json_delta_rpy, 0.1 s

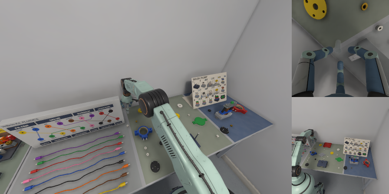R 672 150 87, 7 11 -99, -45 89 7, 46, tips 0 -31 146, 27 16 146, -27 16 146. Base. Camera 51 183 700, 73 -24 -64, -32 -95 0

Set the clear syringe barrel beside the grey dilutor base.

{"arm": {"position": {"x": 0.8, "y": -0.1, "z": -7.9}, "grip": 0.27}}
